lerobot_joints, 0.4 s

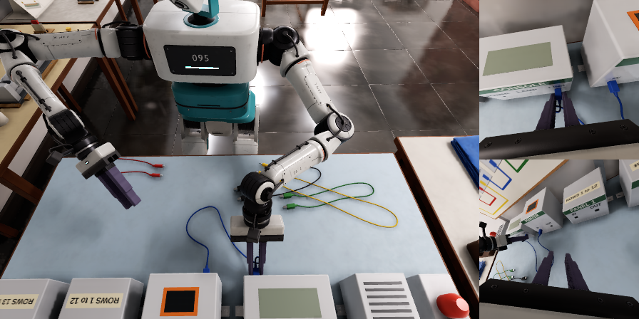R joints 113 67 -123 119 91 -28 61, 512 -169 920, 49 56 -67, 1 -77 -64, 30. L joints 67 32 -69 85 46 -79 54, 645 188 828, 50 4 -87, 8 -100 0, 16. Torso joints 299. Base. Camera 781 160 1544, -57 -5 -82, -7 100 -1
{"right_j1.pos": 113.3, "right_j2.pos": 67.1, "right_j3.pos": -123.2, "right_j4.pos": 119.3, "right_j5.pos": 91.0, "right_j6.pos": -27.6, "right_j7.pos": 60.7, "right_grip.pos": 23, "left_j1.pos": 67.2, "left_j2.pos": 32.0, "left_j3.pos": -68.6, "left_j4.pos": 85.5, "left_j5.pos": 45.8, "left_j6.pos": -78.7, "left_j7.pos": 54.1, "left_grip.pos": 12, "t1.pos": 298.6, "forward.pos": 0.0, "left.pos": 0.0, "turn_left.pos": 0.0}

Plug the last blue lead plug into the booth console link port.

{"right_j1.pos": 113.3, "right_j2.pos": 67.1, "right_j3.pos": -123.2, "right_j4.pos": 119.3, "right_j5.pos": 91.0, "right_j6.pos": -27.5, "right_j7.pos": 60.7, "right_grip.pos": 23, "left_j1.pos": 67.0, "left_j2.pos": 32.3, "left_j3.pos": -68.7, "left_j4.pos": 86.1, "left_j5.pos": 45.8, "left_j6.pos": -78.7, "left_j7.pos": 54.1, "left_grip.pos": 27, "t1.pos": 298.7, "forward.pos": -0.2, "left.pos": 0.0, "turn_left.pos": 0.0}
